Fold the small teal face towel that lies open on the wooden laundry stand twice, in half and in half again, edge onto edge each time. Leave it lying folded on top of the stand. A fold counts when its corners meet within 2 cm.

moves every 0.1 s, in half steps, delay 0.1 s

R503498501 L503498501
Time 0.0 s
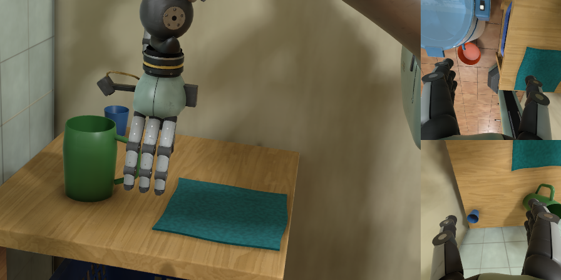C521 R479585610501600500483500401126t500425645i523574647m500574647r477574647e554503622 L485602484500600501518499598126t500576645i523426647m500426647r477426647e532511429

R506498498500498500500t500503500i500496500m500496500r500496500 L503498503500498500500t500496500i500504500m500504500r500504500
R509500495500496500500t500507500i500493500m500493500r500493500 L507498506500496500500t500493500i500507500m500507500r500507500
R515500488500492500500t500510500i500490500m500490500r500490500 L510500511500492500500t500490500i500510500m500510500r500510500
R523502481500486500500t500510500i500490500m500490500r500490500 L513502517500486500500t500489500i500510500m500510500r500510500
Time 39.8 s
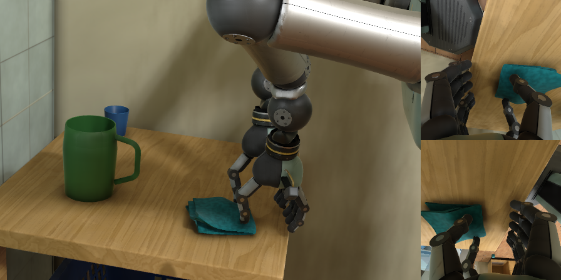C521 R536645549502598482599501512069t500456645i523543647m500542646r477543647e541537625 L538645529498599517401500489070t500545645i523458647m500457647r477457647e512535460

hold
hold
R502492499502498499500t500502500i500498500m500498500r500498500 L502494499
R500486500502492499500t500505500i500495500m500495500r500495500 L502486499
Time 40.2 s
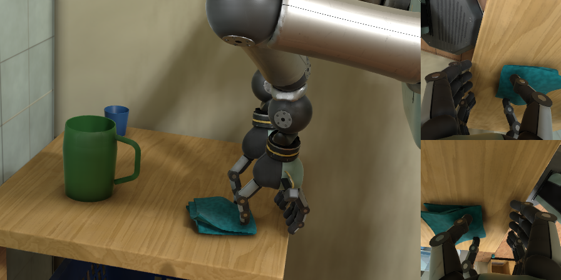C521 R536646549502598482599501512069t500456645i523543647m500542646r477543647e541537625 L538646529498598517401500489070t500545645i523458647m500457647r477457647e512535460

R497476499503486501500t500509500i500491500m500491500r500491500 L501474497497502499500t500499499
R495466498503480503500t500511500i500489500m500489500r500489500e502466489 L500464496496502500500e507464502
R489458498503472503500t500512500i500488500m500488500r500488500e503458484 L499454492496504500500
R480456497505468502500t500512500i500488500m500488500r500488500 L498448488494504500500
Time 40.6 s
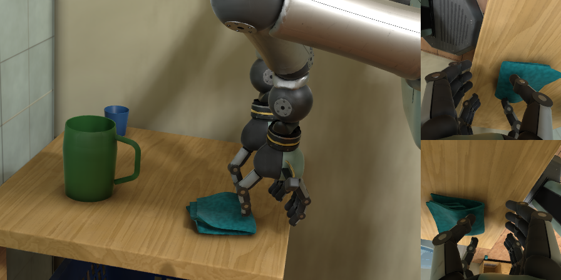C521 R535640549503599484597501524052t500464645i523533647m500533646r477533647e541533624 L538640528498599515400500490069t500544645i523458647m500457647r477457647e513530460

R469462497506468504500t500503500i500498500m500499500r500498500 L496448482494504500500t500501501
R458466496506466504500t500512497i500494499m500494499r500494499 L493450475494504500500
R454476496506466504500t500502500i500498500m500498500r500498500 L493454469493504498500
R449482495506464504500t500503500i500498500m500499500r500498500 L492456462493506498500
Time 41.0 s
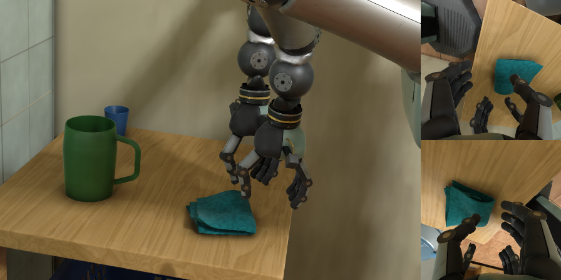C521 R527632548503599489588502547034t500474644i523525646m500526646r477525646e541525620 L537629524499599511400499494070t500545645i523458647m500457647r477457647e516521456

R449490495506466504500t500511497i500494499m500495499r500494499 L490460461494506500500
R449494495506468504500t500501500i500499500m500499500r500499500 L488466457494504500500
R447500496506466504500t500503500i500498500m500498500r500498500 L488470455493504498500
R449506493506466504500t500496502i500501501m500500501r500501501 L487474454493504498500e525482457
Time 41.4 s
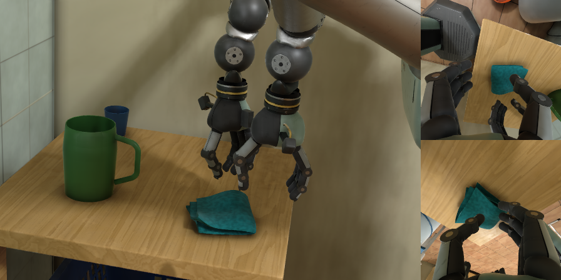C521 R515631548503600494573502568026t500479644i523522646m500523646r477522646e539521612 L534621515500600506400500497071t500545645i523458647m500457647r477457647e521515447

R451510495506466504500t500497501 L485478454494504500500e525484459
R456512497506468504500i500501500 L486482456494504500500e522490462
R464512496504476505500 L490488461496504500500e518496468
R473512497503482503500 L491492471496504500500e510500475
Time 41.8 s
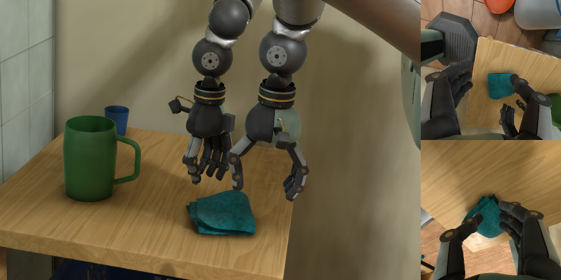C521 R505633547502600499554500584029t500476645i523523647m500523647r477523647e537521603 L530617504500600502400500501070t500545645i523458647m500457647r477457647e527512437

R483508500503486501500 L495494481e505502485
R489506500501490502500 L498496488e505500492
Le503500497
L502498499
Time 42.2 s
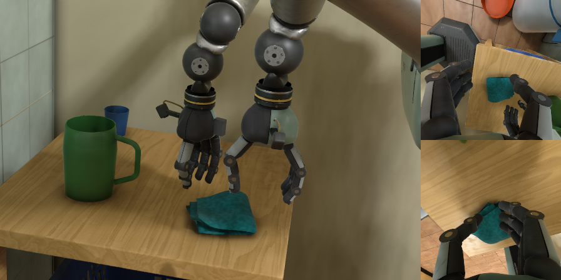C521 R501635546501600500546500589029t500476645i523523647m500523647r477523647e536522599 L529616500501600501400501502070t500545645i523458647m500457647r477457647e529512433

hold
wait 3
L501498504
hold
hold
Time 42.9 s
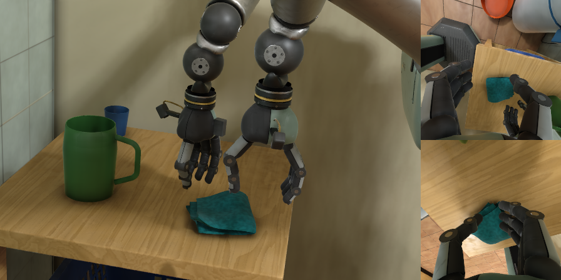C521 R501635546500600500546500589029t500476645i523523647m500523647r477523647e536522599 L529616500501600501400500502070t500545645i523458647m500457647r477457647e529512433

hold
Rt500493500i500512501r500512501 L503500501
Ri500515502r500515502
Ri500515502r500515502
Ri500516501r500516501
Rt500499500i500516500r500516500
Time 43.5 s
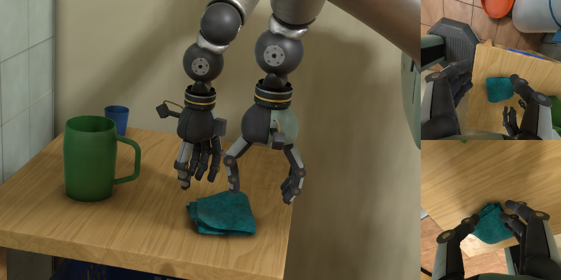C521 R501635546500600500546500589035t500470645i523536648m500523647r477536649e536522599 L529616500501600501400501502070t500545645i523458647m500457647r477457647e529512433

Ri500516499r500516499
Ri500516498r500516498
Ri500516497r500516497
Ri500516496r500516496
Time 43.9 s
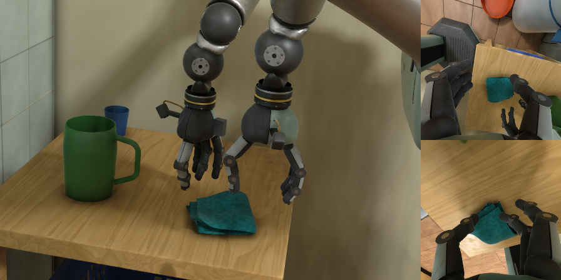C521 R501635546500600500546500589036t500469645i523554648m500523647r477554649e536522599 L529616500501600501400501502070t500545645i523458647m500457647r477457647e529512433

Ri500516496r500516496
Ri500512496r500514496
Ri500509497r500511496
R503500501i500507498r500509497
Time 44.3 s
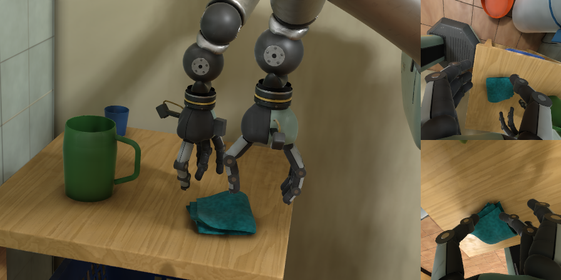C521 R501635546500600500546500589036t500469645i523573644m500523647r477573644e536522599 L529616500501600501400501502070t500545645i523458647m500457647r477457647e529512433

R503512503500504500500r500507498
R504524505500508500500i500505499r500505498
R501532504500508500500i500505499r500506498
R501536504500506500500i500505498r500506498
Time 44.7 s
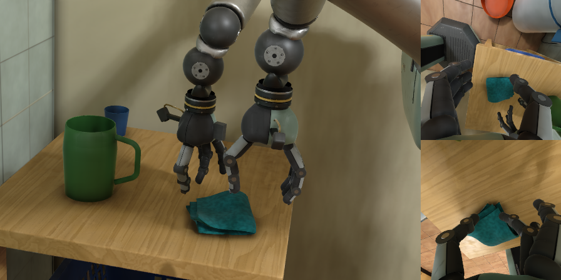C521 R501638546500600500549500587036t500469645i523581642m500523647r477583641e535524599 L529616500500600501400500502070t500545645i523458647m500457647r477457647e529512433

R503538503500504500500i500506498r500505498
R503534501i500506497r500506497
R503524501i500505498r500506497
R503514501i500505497
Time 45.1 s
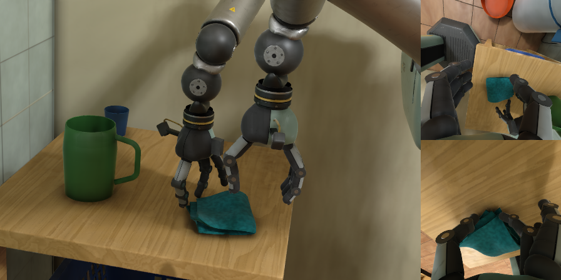C521 R501646547501600500552499586036t500469645i523588639m500523647r477590638e534530598 L529616500501600501400501502070t500545645i523458647m500457647r477457647e529512433

R503508501i500505497
Rr500501499
Rr500502498
R503500501
